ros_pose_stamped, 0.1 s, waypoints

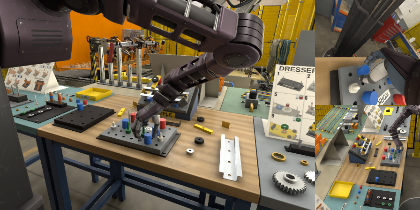R 275 -187 52, -1 2 -100, -70 71 2, 37, tips 13 15 105, 20 63 105, 6 64 106, -8 34 54, -19 33 47. Base. Camera -230 -433 366, 87 36 -34, 39 -92 2
pose: {position: {x: 0.2750, y: -0.1868, z: 0.0517}, orientation: {x: 0.380, y: -0.925, z: -0.009, w: 0.000}}
gripper: {position: 0.0367}
thumb: {thumb_x: 0.0127, thumb_y: 0.0145, thumb_z: 0.1045}
index: {index_x: 0.0198, index_y: 0.0635, index_z: 0.1051}
middle: {middle_x: 0.0055, middle_y: 0.0642, middle_z: 0.1055}
ring: {ring_x: -0.0085, ring_y: 0.0339, ring_z: 0.0545}
little: {little_x: -0.0186, little_y: 0.0334, little_z: 0.0472}
base: {forward: 0.0000, left: 0.0000, turn_left: 0.000}

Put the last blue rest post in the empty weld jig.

pose: {position: {x: 0.2760, y: -0.1865, z: 0.0614}, orientation: {x: 0.380, y: -0.925, z: -0.009, w: 0.005}}
gripper: {position: 0.0368}
thumb: {thumb_x: 0.0127, thumb_y: 0.0142, thumb_z: 0.1045}
index: {index_x: 0.0207, index_y: 0.0641, index_z: 0.1051}
middle: {middle_x: 0.0055, middle_y: 0.0646, middle_z: 0.1054}
ring: {ring_x: -0.0085, ring_y: 0.0339, ring_z: 0.0553}
little: {little_x: -0.0176, little_y: 0.0334, little_z: 0.0480}
base: {forward: 0.0005, left: 0.0007, turn_left: 0.001}
